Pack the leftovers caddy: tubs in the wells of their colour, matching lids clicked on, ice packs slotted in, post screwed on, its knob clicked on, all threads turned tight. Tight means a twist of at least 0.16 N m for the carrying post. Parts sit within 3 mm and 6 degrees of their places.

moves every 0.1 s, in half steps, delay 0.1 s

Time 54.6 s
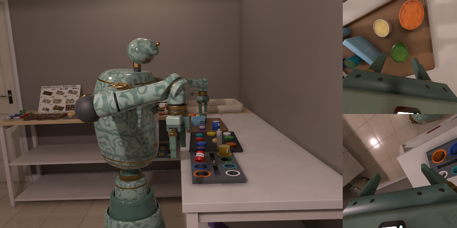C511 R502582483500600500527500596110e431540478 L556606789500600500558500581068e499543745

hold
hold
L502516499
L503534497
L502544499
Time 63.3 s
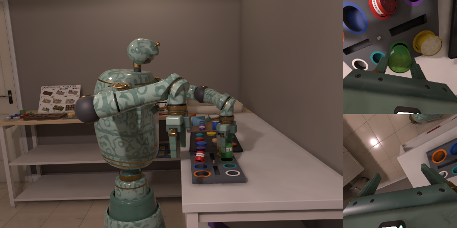C511 R502582483500600500527500596110e431540478 L558609564500600500559500581052e540551634

hold
hold
L499510498
L498522501
L498526501
L500524500
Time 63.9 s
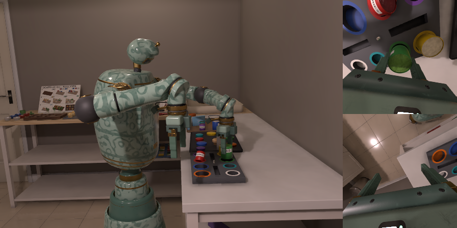C511 R502582483500600500527500596110e431540478 L558612564500600500559500581052e540554634

L500522500
L498522501
L498514501
hold
hold
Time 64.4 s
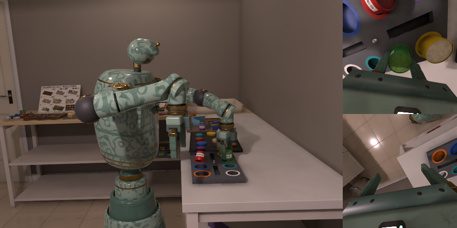C511 R502582483500600500527500596110e431540478 L558617564500600500559500581052e539556633

L500500500500500500510
hold
hold
hold
R491498492 L500484503
R475498476 L500458503
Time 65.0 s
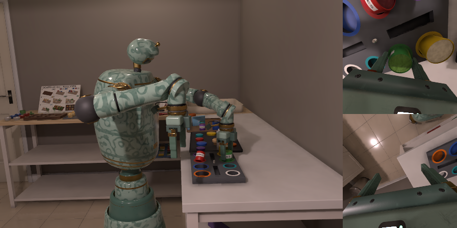C511 R502582483500600500527500596110e430540478 L558617564500600500559500581062e539556633

R456498459 L498430507
R439498441 L496408514
R432498432 L495404535500502500494
R430498430 L493416565
R439498441 L492440589
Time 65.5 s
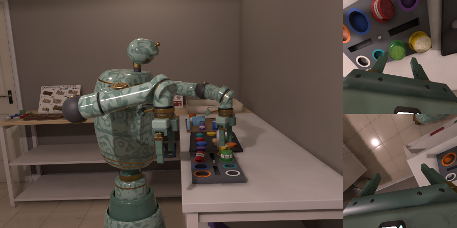C511 R488582468501600500527500596110e416540480 L558597569501600500559500580056e545543643

R455498457 L489466604e529482602
R471498474 L487486611503502503500e522496609
R488498489 L487498614e514502610
L488506615
L488510615
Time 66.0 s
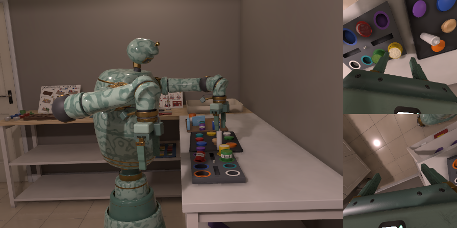C511 R479582460500600500527500596110e411540482 L555590597501600499560500580056e550541673

L487510614
L486508612501502502500
L486508612
L487510614e462514606
L487510614503502503500
